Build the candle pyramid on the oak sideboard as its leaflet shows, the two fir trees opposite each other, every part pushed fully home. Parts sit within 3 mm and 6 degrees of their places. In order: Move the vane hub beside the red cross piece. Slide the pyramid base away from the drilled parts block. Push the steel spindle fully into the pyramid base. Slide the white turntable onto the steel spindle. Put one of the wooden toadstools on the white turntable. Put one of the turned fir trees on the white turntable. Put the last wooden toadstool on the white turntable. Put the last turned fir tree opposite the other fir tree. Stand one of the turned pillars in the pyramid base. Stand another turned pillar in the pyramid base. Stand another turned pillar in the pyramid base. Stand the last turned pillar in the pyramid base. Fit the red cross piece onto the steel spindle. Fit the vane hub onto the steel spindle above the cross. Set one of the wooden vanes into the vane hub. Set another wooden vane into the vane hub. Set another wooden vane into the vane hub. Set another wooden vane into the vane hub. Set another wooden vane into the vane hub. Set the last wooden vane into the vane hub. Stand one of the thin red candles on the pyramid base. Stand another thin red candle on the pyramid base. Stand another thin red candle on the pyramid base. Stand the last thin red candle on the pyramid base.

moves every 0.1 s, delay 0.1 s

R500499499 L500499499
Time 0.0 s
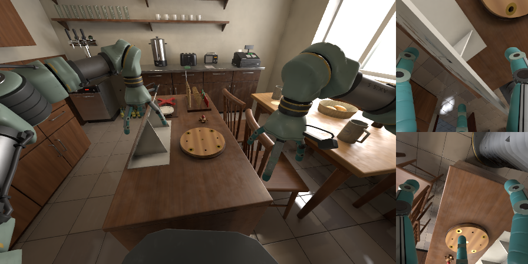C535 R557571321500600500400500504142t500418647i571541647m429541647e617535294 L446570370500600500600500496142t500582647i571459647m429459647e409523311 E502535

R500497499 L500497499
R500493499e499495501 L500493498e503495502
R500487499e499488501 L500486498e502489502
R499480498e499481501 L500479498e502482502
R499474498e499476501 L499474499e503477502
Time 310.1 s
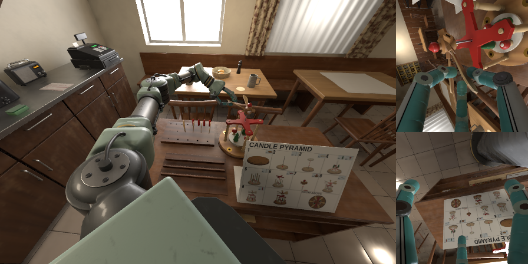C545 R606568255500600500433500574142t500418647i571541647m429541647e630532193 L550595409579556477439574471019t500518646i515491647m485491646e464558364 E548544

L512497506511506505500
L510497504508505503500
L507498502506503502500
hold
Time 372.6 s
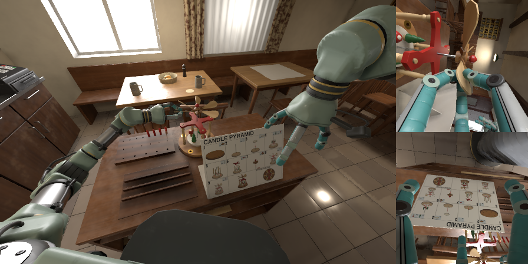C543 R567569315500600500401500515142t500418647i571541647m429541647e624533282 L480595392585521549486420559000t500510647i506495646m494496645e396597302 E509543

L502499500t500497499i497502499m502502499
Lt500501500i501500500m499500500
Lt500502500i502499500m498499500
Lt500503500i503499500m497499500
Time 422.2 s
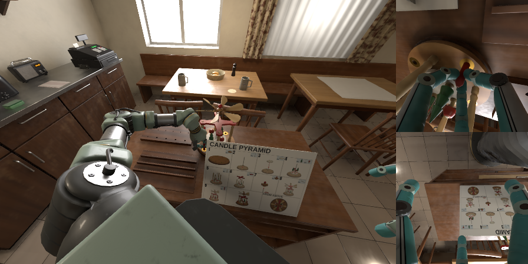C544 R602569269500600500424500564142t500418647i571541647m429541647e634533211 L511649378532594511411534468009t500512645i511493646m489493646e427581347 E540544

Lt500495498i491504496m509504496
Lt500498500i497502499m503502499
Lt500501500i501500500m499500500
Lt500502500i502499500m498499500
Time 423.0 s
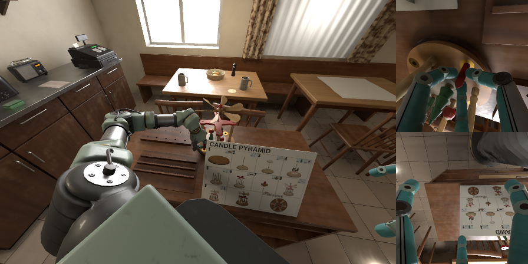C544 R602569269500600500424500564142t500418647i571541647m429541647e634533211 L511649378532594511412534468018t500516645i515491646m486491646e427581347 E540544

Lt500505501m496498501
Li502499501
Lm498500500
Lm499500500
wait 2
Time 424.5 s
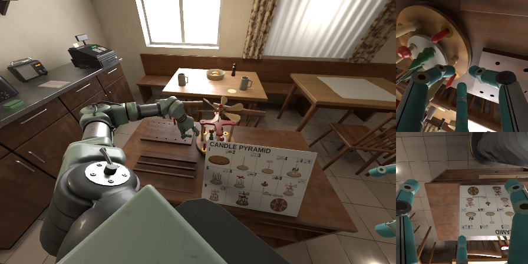C544 R602569269500600500424500564142t500418647i571541647m429541647e634533211 L493636393536591521419541459028t500522646i519489647m481489647e413571342 E540544

L460499552504491495500e500498501
L460502551504491495500
L460504551504491495500
L459506549504491494500
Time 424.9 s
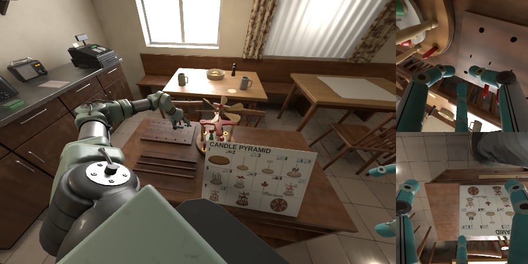C544 R602569269500600500424500564142t500418647i571541647m429541647e634532210 L479635412539588528426548452028t500522646i519489647m481489647e412569342 E540544

L460507545504491494500
L468510536504492495500
L480512526503494496500
L491509514
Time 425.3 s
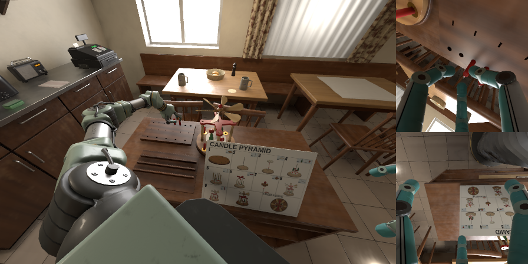C544 R602568269500600500424500564142t500418647i571541647m429541647e634532210 L466638429542583536435555447028t500522646i519489647m481489647e416573343 E540544

L497504505
hold
hold
hold
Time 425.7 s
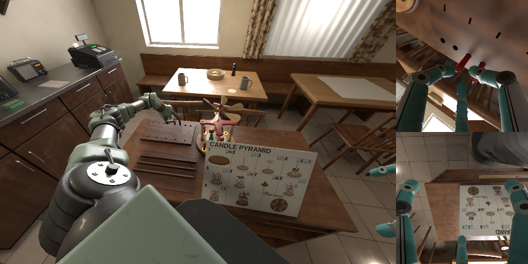C544 R602568269500600500424500564142t500418647i571541647m429541647e634532210 L463641433542582538438557446028t500522646i519489647m481489647e419576344 E540544

hold
L503505501
L507512504
L511517507
L511518507500499500500
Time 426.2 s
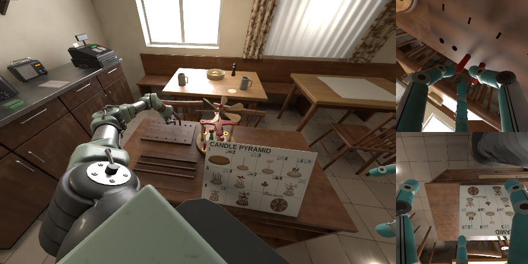C544 R602568269500600500424500564142t500418647i571541647m429541647e634532210 L464643434542582538438557446028t500522646i519489647m481489647e421578345 E540544

L510516506
L507512505
L504506502
hold
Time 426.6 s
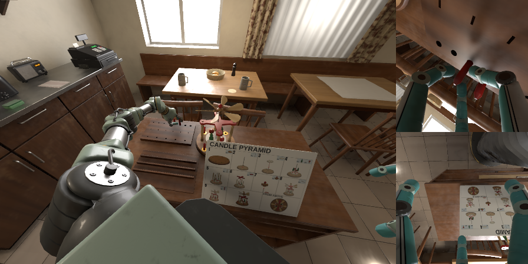C544 R602568269500600500424500564142t500418647i571541647m429541647e634532210 L468650437542582538438557446028t500522646i519489647m481489647e429582347 E540544

hold
Lt500496500i496502500m503502500
Lt500489500i490506500m510506500
Lt500497499i495503498m504503498
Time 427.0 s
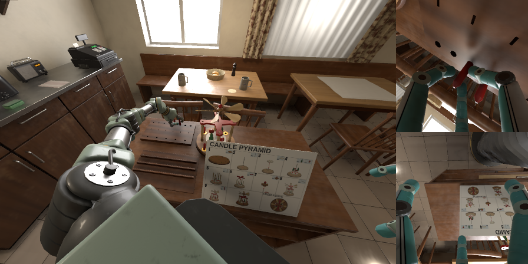C544 R602568269500600500424500564142t500418647i571541647m429541647e634532210 L468651437542582538439557445024t500520647i517490647m482489647e430583347 E540544

Lt500498500i497502500m502502500
Lt500499499i498501499m501501499
Lt500494499i494504498m506503498
Lt500491497i489506495m511506495
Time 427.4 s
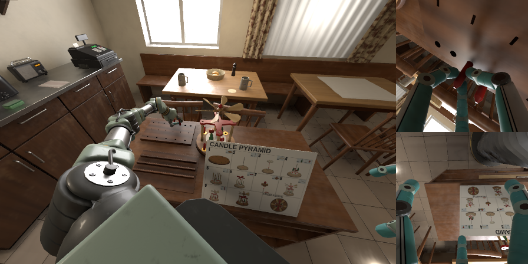C544 R602568269500600500424500564142t500418647i571541647m429541647e634532210 L468651437542582538439557445014t500515646i513493647m486492646e430583347 E540544

Lt500491496i488507493m512506494
Li489506494
hold
hold
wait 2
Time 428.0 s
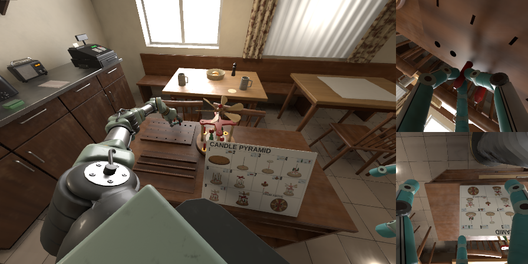C544 R602568269500600500424500564142t500418647i571541647m429541647e634532210 L468651437542582538438557445011t500513646i511494646m488493646e430583347 E540544

L501496498
hold
hold
hold
L501491498
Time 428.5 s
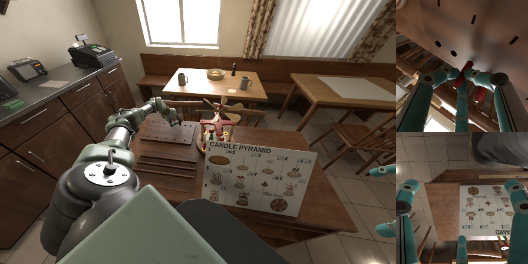C544 R602568269500600500424500564142t500418647i571541647m429541647e634532210 L468650437542582538438557445011t500513646i511494646m488493646e430582347 E540544

L501484498
L501474497500501500500
L503467495500503501500
L509461490501508503500
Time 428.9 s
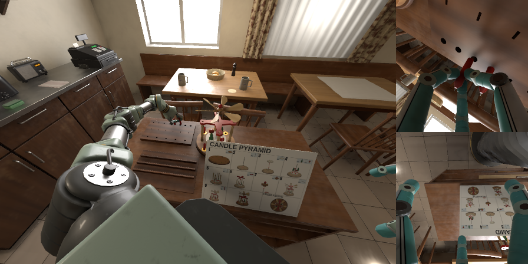C544 R602568269500600500424500564142t500418647i571541647m429541647e634532210 L468645437542582538438557446010t500512645i511494646m488493646e428580347 E540544

L516458485503514504500
L521456481503519505500
L522455479503520506500
L524455479503521506500i488505494
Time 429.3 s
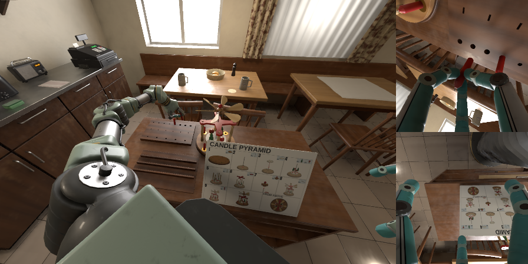C544 R602568269500600500424500564142t500418647i571541647m429541647e634532210 L474631432544583533427555459010t500512645i511494646m488493646e423573347 E540544

L524456478503521506500
L524457479503521506500
L524459478503521506500
L525461477504521506500
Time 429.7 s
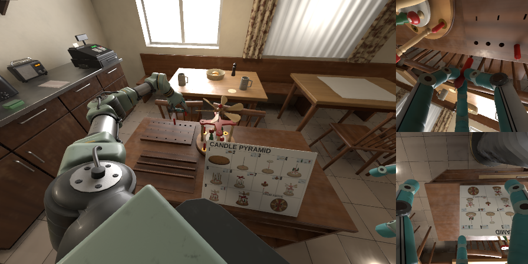C544 R602568269500600500424500564142t500418647i571541647m429541647e634532210 L482616425545586525415550481010t500512645i511494646m488493646e421566348 E540544

L526464476504521505500
L526466476504521505500
L526467476504522505500
L526467475504522505500
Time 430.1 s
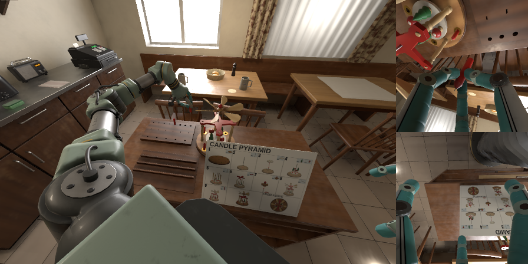C544 R602568269500600500424500564142t500418647i571541647m429541647e634532210 L491603417545588518411544506010t500512645i511494646m488494646e423561349 E540544

L526467475504521504500
L527469475504521504500
L527470475504521504500
L527472475504522504500
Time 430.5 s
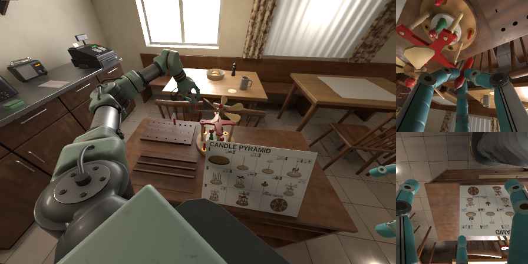C544 R602568269500600500424500564142t500418647i571541647m429541647e634532210 L500593408544589511413538532010t500512645i511494646m488494646e427557351 E540544

L526475475504521504500
L526477475504521504500
L526478474504521504500
L526478474504522503500
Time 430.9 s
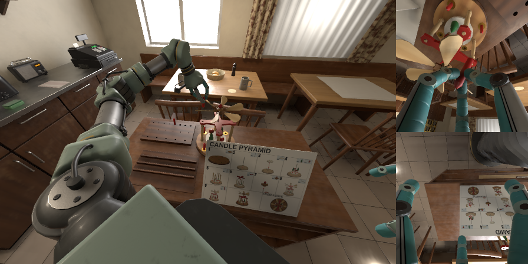C544 R602568269500600500424500564142t500418647i571541647m429541647e634532210 L509584400541591504423532555010t500512645i511494646m488494646e433553354 E540544

L526479474505522503500t500494497i488504494m511504495
L525480475505521503500
L525481475505521503500
L524483475504521503500
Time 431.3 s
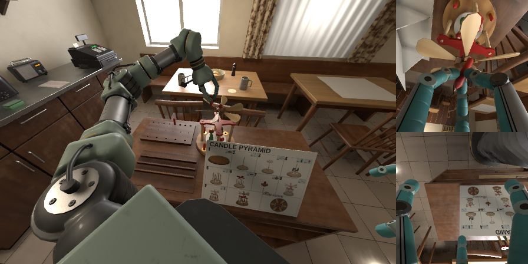C544 R602568269500600500424500564142t500418647i571541647m429541647e634532210 L518578391538593499440525575010t500512645i511493646m488493646e439548356 E540544

L524486476504522503500
L523488477504522503500
L523490477505522503500
L522490477505521503500
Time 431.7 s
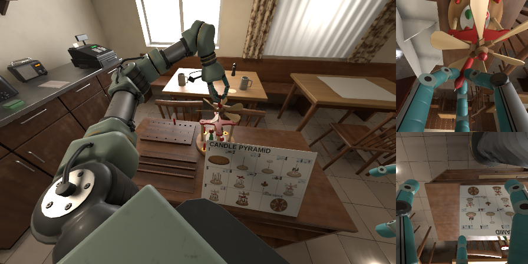C544 R602568269500600500424500564142t500418647i571541647m429541647e634532210 L527573383534594494461519590010t500512645i511493646m488493646e447544357 E540544

L522491477504521503500
L522491477504521503500
L521493478504521503500
L520495479504521503500i488505494m512504494
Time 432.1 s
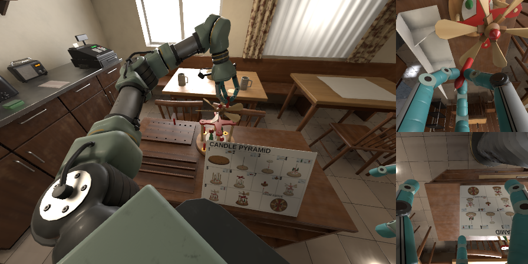C544 R602568269500600500424500564142t500418647i571541647m429541647e634532210 L534571375528596492485513598010t500512645i511493646m488493646e455539358 E540544

L519497480504521503500
L518500481504522503500
L517502483504522503500
L516503484504522503500
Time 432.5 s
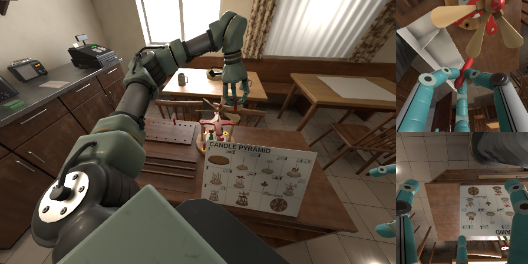C544 R602568269500600500424500564142t500418647i571541647m429541647e633532210 L541570369522597490511508599010t500512645i511493646m488493646e463536357 E540544

L516504484504521503500
L516505484504521503500
L515505484504521503500
L515505484503522503500
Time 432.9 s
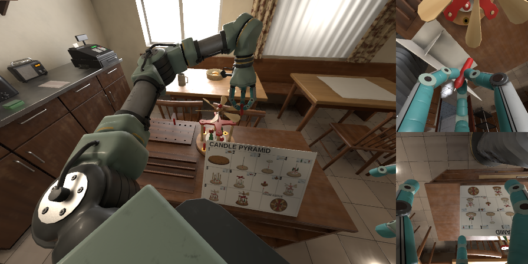C544 R602568269500600500424500564142t500418647i571541647m429541647e633532210 L547572363515598490537504593010t500512645i511493646m488493646e470534357 E540544

L515505485503522503500
L514507486503521503500
L513509487504521503500
L511513490504521504500
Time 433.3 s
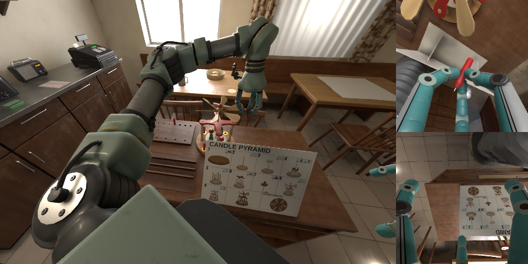C544 R602568269500600500424500564142t500418647i571541647m429541647e633532210 L552575359508599490560503580010t500512645i511493646m488493646e478532355 E540544

L510515492503522504500
L510517494503521505500
L510518495503521504500
L511518495503521504500
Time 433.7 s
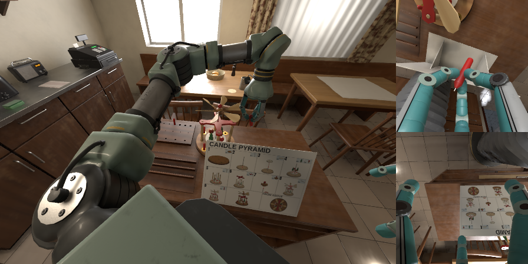C544 R601568269500600500424500564142t500418647i571541647m429541647e633532210 L556581356501600493579504562010t500512645i511493646m488493646e485531354 E540544

L511519495502522504500
L512520497502521505500
L512522499503521505500
L512524502503521506500
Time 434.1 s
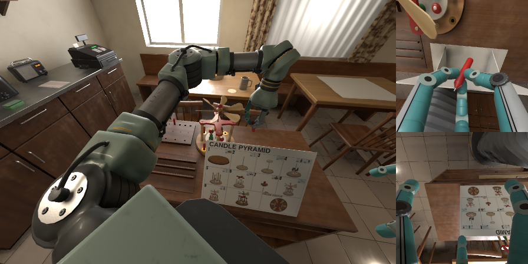C544 R601568269500600500424500564142t500418647i571541647m429541647e633532211 L560588355494600496592507539010t500512645i511493646m488493646e492532352 E540544

L510527505503521506500
L509529507502521506500t500495498i487505493m513504494
L507530508502521506500
L505530508502521506500
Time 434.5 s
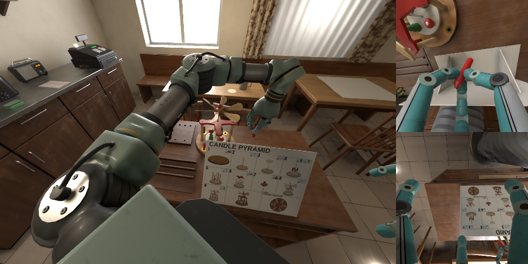C544 R601569269500600500424500564142t500418647i571541647m429541647e633532211 L564598357486599502598514514010t500512645i511493646m488493646e501535349 E540544

L502530508502521507500
L498532509502521507500
L494533510502521507500
L488537514501520508500
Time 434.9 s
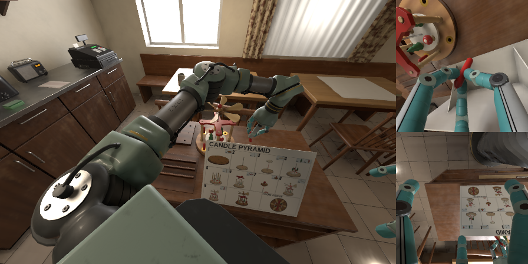C544 R601569269500600500424500564142t500418647i571541647m429541647e633532211 L565610361479597509597522489010t500512645i511493646m488493646e507540346 E540544

L483539516501520508500
L478541518501520509500
L475541518501520509500
L474542518501520509500
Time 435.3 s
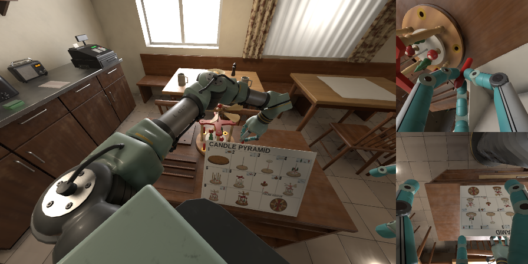C544 R601569269500600500424500564142t500418647i571541647m429541647e633532210 L559624367471595516588532466010t500512645i511493646m488493646e509547346 E540544

L477541518502519509500
L483538514501515507500
L488531510501511505500
L493519505
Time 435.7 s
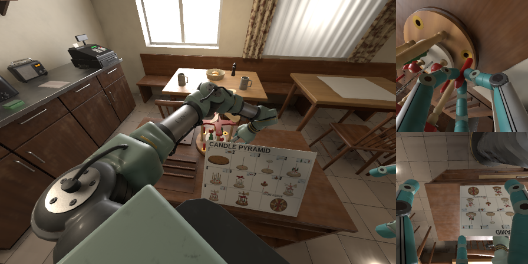C544 R601568268500600500424500564142t500418647i571541647m429541647e633532210 L552638373466591524575541449010t500512645i511493646m488493646e508555346 E540544

L496509501
hold
hold
hold
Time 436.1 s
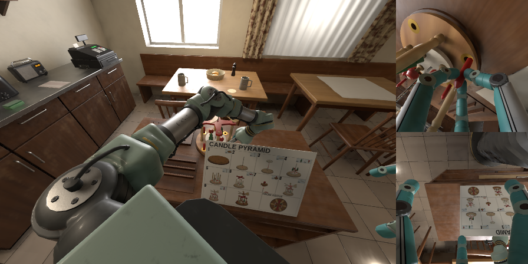C544 R601568268500600500424500564142t500418647i571541647m429541647e633532210 L551642374466590525573543447010t500512645i511493646m488493646e508558346 E540544

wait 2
L498499500
L497499501
hold
L497499500
hold
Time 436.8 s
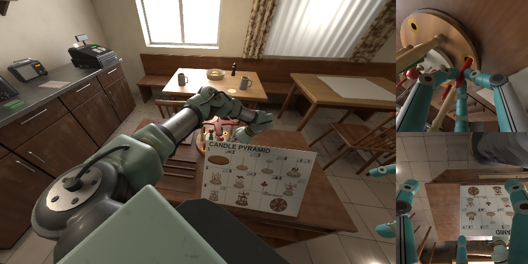C544 R601569269500600500424500564142t500418647i571541647m429541647e633532210 L551642375466590525573543447010t500512645i511493646m488493646e508558346 E540544

hold
hold
L495500501501499502500
L492500503502499503500
L492500503502499503500
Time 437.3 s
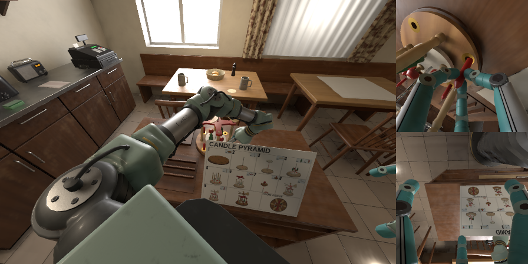C544 R601568269500600500424500564142t500418647i571541647m429541647e633532210 L550643375464590525573544447010t500512645i511493646m488493646e508558346 E540544

hold
hold
hold
L498500499
L497501500500499499500
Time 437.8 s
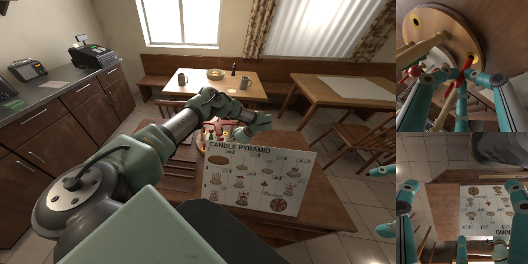C544 R601568269500600500424500564142t500418647i571541647m429541647e633532210 L549643376463589527572546448010t500512645i511493646m488493646e509559346 E540544

L497503500
L498504500t500496498i487504493
L498505499
L499504499
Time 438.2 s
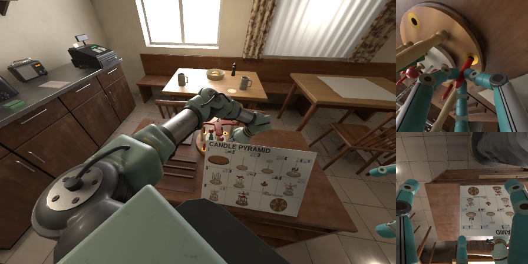C544 R601568269500600500424500564142t500418647i571541647m429541647e633532210 L548644376463589526573545449010t500512645i511493646m488493646e508559346 E540544

L499503499
L499503499
hold
hold
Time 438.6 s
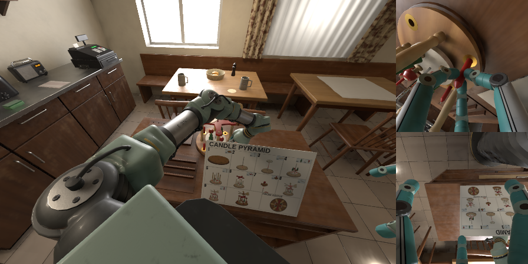C544 R601568269500600500424500564142t500418647i571541647m429541647e633532210 L548646376463589526573545449010t500512645i511493646m488493646e509561346 E540544

hold
L497500500i486505492m514505493
L497501500500501501500t500495498i485505492
L497503500m515505492
L498504500i486505493
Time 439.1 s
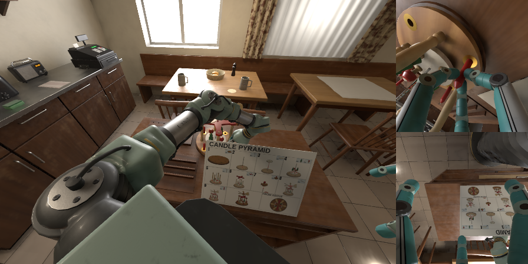C544 R601568269500600500424500564142t500418647i571541647m429541647e633532210 L548647376463589526573546449010t500512646i511493646m488493646e509561346 E540544

L498505500
L498505499
L498505499
hold
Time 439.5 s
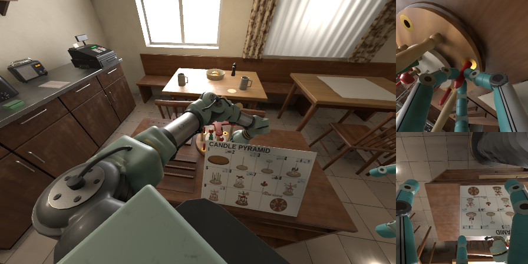C544 R601569269500600500424500564142t500418647i571541647m429541647e633532211 L548649376462589526572546448010t500512646i511493646m488493646e509563345 E540544

L498502499
Lt500496499i489504495m511504495
Lt500499499i496501498m504501498
Lt500501500i501500500m499500500
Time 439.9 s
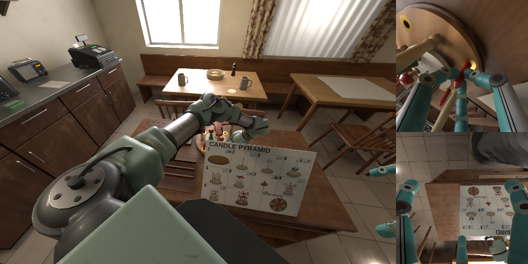C544 R601568269500600500424500564142t500418647i571541647m429541647e633532211 L548649376462589527572546449010t500512646i511493646m488492646e509564345 E540544

Lt500503500i502499500m498499500
Lt500504501i502499500m497499500
Lt500505500i503498500m496498500
Lt500508500i506497499m494497500
